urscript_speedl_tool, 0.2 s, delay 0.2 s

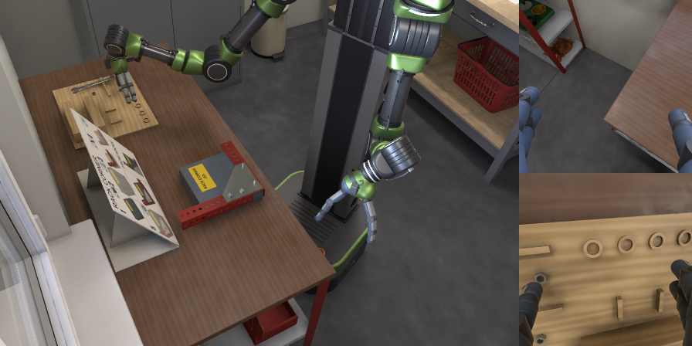R -447 1167 1440, 9 98 -17, 48 -19 -85, 126, tips 0 -75 145, 12 74 147, -12 74 146. L 269 1037 753, -26 77 -59, -84 11 52, 126, tips 0 75 145, 12 -74 147, -12 -74 147. Base. Camera 1229, 3 74 67, 100 -4 0

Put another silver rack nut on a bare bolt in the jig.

speedl(in_tool([-0.078, -0.075, -0.022, 0.17, -0.03, -0.49]), a=5) # right
rq_move(46) # right
set_thumb([0.000, 0.027, 0.002]) # right
set_index([0.000, -0.029, 0.002]) # right
set_middle([0.000, -0.029, 0.002]) # right
speedl(in_tool([0.000, 0.000, 0.000, 0.00, 0.00, 0.00]), a=5) # left
rq_move(0) # left
set_thumb([0.000, 0.000, 0.000]) # left
set_index([0.000, 0.000, 0.000]) # left
set_middle([0.000, 0.000, 0.000]) # left
set_base([0.000, 0.000, 0.00])
